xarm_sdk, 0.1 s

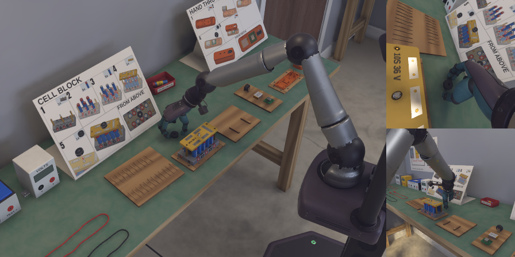R 647 48 20, 0 0 -100, 81 59 0, 43, tips 15 18 125, 24 75 125, 6 76 125, -10 40 66, -22 39 59. Base. Camera 24 1193 1235, 32 -67 -68, -89 -45 2
arm.set_servo_cartesian([647.1, 47.6, 20.3, -179.8, -0.1, 126.1])
arm.set_gripper_position(377)
arm.move_thumb(15.1, 17.8, 124.6)
arm.move_index(23.9, 75.3, 125.1)
arm.move_middle(6.0, 75.5, 125.3)
arm.move_ring(-9.8, 39.9, 66.3)
arm.move_little(-21.7, 38.7, 59.3)
base.move(0.0, 0.0, 0.0)

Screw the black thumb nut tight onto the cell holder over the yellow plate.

arm.set_servo_cartesian([647.4, 47.0, 16.0, -179.9, 0.0, 126.1])
arm.set_gripper_position(295)
arm.move_thumb(15.1, 22.9, 124.6)
arm.move_index(23.9, 71.9, 125.9)
arm.move_middle(6.0, 71.2, 126.0)
arm.move_ring(-10.7, 40.0, 65.9)
arm.move_little(-21.5, 38.7, 59.3)
